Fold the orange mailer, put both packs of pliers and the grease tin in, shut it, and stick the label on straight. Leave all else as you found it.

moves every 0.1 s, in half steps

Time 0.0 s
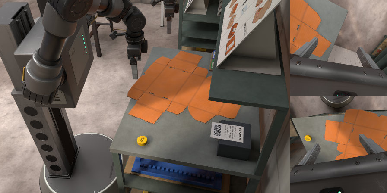C542 R491672483500600500509500600110e453574434 L531689593500600500509500600110e479607626

hold
R500496500 L500496500
R500488500e500488500 L500488500e500488500
R500476500e500474500 L500474500e500474500
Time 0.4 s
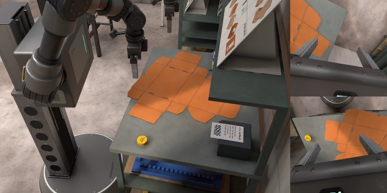C542 R491670483500600500509500600110e452573434 L531687594500600500509500600110e479606626

R499464499e500462500 L499462499e500462500
R499454499e499458499 L499454499e499456499
R500448500e496456499 L500448500e499454499
R500452500e497456500 L500452500e499456499
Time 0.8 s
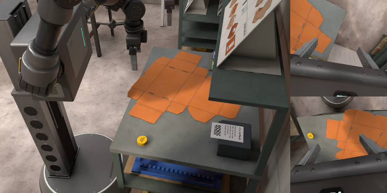C542 R491660483500600500509500600110e452564434 L531677593500600500509500600110e479597626

R500454500e499458499 L500456500e500456500
R500456500e499458499 L500458500e500458500
R500460500e500460500 L500460500e500460500
R499462499e500460500 L499460499e500460500
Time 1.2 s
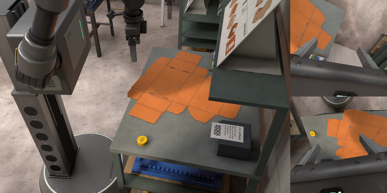C542 R491651483500600500509500600110e452555433 L531668593500600500509500600110e479588626

R499464499e501460501 L499462499e500460500
R500460500e501460501 L500460500e500460500
R500460500e501460501 L500460500e500460500
R500458500e500460500 L500458500e500460500
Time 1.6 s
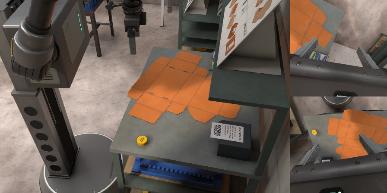C542 R491642482500600500509500600110e452546434 L531660593500600500509500600110e479579626

R500460500e500458500 L500460500e500460500
R500460500e500460500 L500460500e500460500
R500460500e500460500 L500460500e500460500
R500462500e501460499 L500462500e500462500
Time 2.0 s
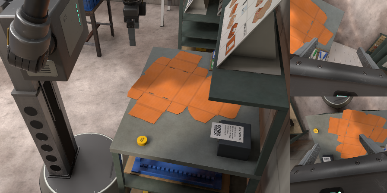C542 R491634483500600500509500600110e452538434 L531651593500600500509500600110e479571626

R499468499e506462500 L500468500e503464503
R499480499e507470501 L499480499e503474503
R500490500e504484501 L499490499
L500498500
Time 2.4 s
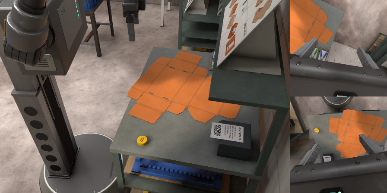C542 R491630482500600500509500600110e453531434 L530647593500600500509500600110e479565626

hold
hold
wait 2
L500496503
R500500500 L500492508500500497500
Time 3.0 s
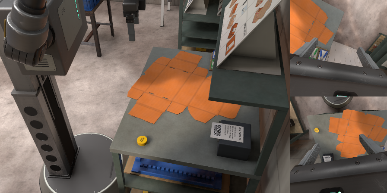C542 R491630482500600500509500600110e453532434 L531647594500600500509500600110e479565626

L498490514500498497500
L497486521498498496500
L495482526497498494500e472490515
L493480531498496493500e465486517
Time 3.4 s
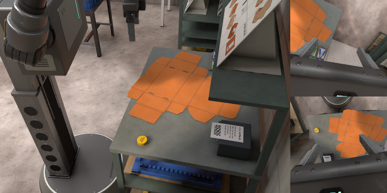C542 R491630483500600500509500600110e453532434 L530644598503600499508501600110e475564629

L492478536498496493500e463488523
L490476540497496492500e457492529
L489476544495496490500e450492530
L486476544494496489500e446496532
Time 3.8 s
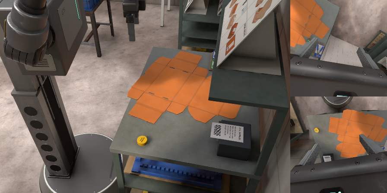C542 R491630482500600500509500600110e453532434 L528639606510599496505503600110e465562635

L483476545494496489500e443500535
L479478546491496489500e441506538
L478480545491498489500e438510538
L478484542490498488500e436516539
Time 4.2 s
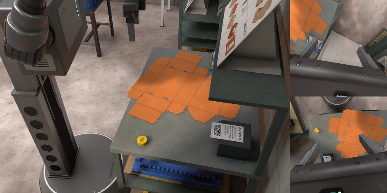C542 R491630483500600500509500600110e453532434 L524635616518598490503509600110e452563643

L479490538488498486500e436524539
L479496532485500486500e438530538
L479502529485502486500e439540539
L480510522485504486500e445550539
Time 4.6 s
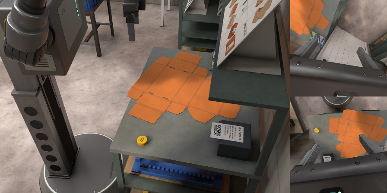C542 R491630483500600500509500600110e453532434 L519634624528594480505519598110e439570652

L484522518482504487500e451562539
L488536510481504488500e459574538
L493550502481506488500e473584535
L501566490481510491500e486596533
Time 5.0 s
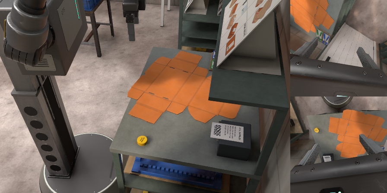C542 R491630483500600500509500600110e453532434 L517641626536587466511532594110e430586660

L509580473481512491500e504604525
L516588453481514494500e522608518
L524588433486520495500e543606510
L528586411488524495500e558606499
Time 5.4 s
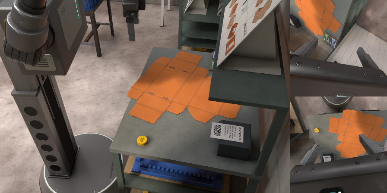C542 R491630483500600500509500600110e453532434 L520659617536579451524543587110e434609664

L531578393490528493500e569598487
L533564378493534490500e584578477
L530550370498538490500e593560467
L524540367502538489500e597544459
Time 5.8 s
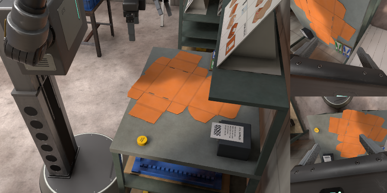C542 R491630483500600500509500600110e453532434 L527674591527574439547546576110e452627660

L520534363507540487500e603530451
L515528369509542487500e604514443
L509524375514544485500e606500435
L505520388519542482500e598488432
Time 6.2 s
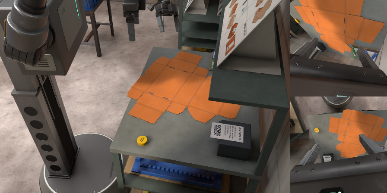C542 R491630483500600500509500600110e453532434 L530681563514577438572535559110e475631647

L500520400522542482500e593472428
L498518414525540482500e583462427
L499516431529538480500e578452425
Re499502499 L501514446530536479500e568448426
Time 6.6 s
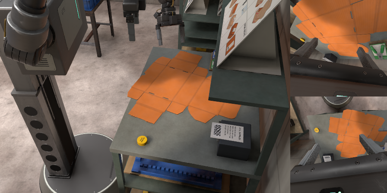C542 R491630483500600500509500600110e453532434 L530685544508586449591514539110e494623631

L504512460530534479500e558444428
L507506471529532480500e547442434
L511506483529528480500e538444432
L514502491528524482500e530444441
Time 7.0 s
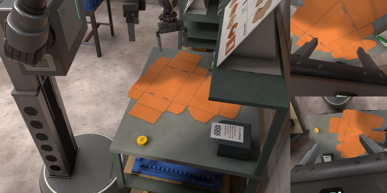C542 R491630482500600500509500600110e453532434 L532687537512594467598493517110e504611617

L514500497526522483500e523446445
L514496502523520483500e516452453
L514496505522516485500e512458457
L514494505518512487500e508462464
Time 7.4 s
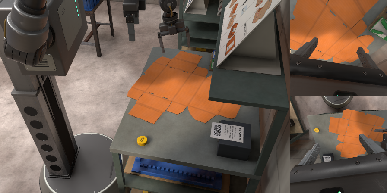C542 R491630482500600500509500600110e453532434 L535687537520596482598480499110e508601606

L512494505515510489500e506472473
L509494505512508492500e503478481
L507496504507504495500e502486486
L504498501503502497500
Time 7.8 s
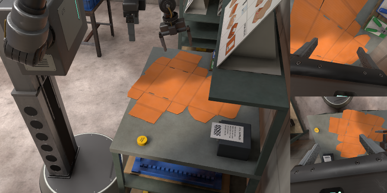C542 R491630482500600500509500600110e453532434 L537686538525596488596474492110e509596601

hold
hold
hold
R505510494501522499460e521514484
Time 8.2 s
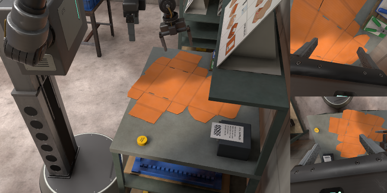C542 R491630482500600500511500599110e453532434 L538686538525596489596474491110e509596601

R512520490501546499460e537524474
R522532485503572497460e552538464
R529542480504592496460e554540465
R529546478504600496460e543534474
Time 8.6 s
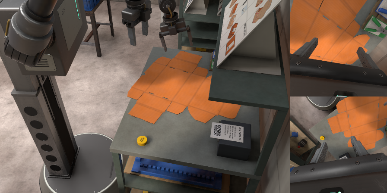C542 R496638479503600502564497577058e463539427 L538686538525596489596474491110e509596601

R527544476504600496460e535530483
R527544479505600494460e533530484
R527544479507602495463e533530484
R529544478508602497500e532532483
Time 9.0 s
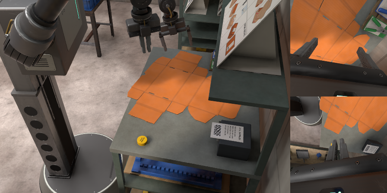C542 R502647474507600502599493512001e471545423 L538686538525596489596474491110e509596601

R529546478511602497500e532536480
R530546479511604497500e530536479
R529544478511602497500e529536483
R527544479511600497500e526536483
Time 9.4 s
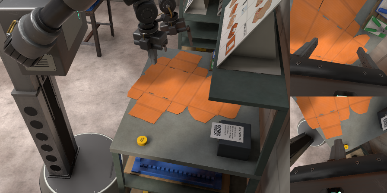C542 R509657469511599504579493439000e477553419 L538686538525596489596474491110e509596601

R529546478514602497500e528540482
R529544478515600498500
R529544478517600496500
R529546478518602498500
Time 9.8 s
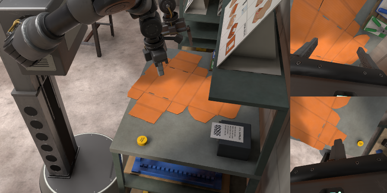C542 R515667465516599505516502401000e483562414 L538686538525596489596474491110e509596601

R527546479518602498500e522542482
R529546480518602498500e519540485
R529544480520600499500e519544482
R527542479521598501500e516548474
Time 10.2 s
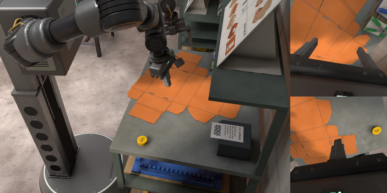C542 R521677460520598506444516419000e488572410 L538686538525596489596474491110e509596601

R529544478524598500500e517566464
R529546478525600499500e515574460
R529546478524598500500e511564467
R526540481521586501500e508548480
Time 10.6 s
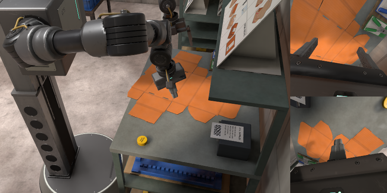C542 R528687455524597507405525480000e491586403 L538686538525596489596474491110e509596601

R521532486517574499500e507536487
R512516492510544498500 L499498501
R503506497504516498500
hold
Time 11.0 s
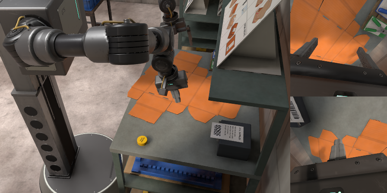C542 R530690454527596506404526509000e492591401 L538686538525596489596474491110e509596601

R499500499500500500500
hold
hold
hold
B500500495
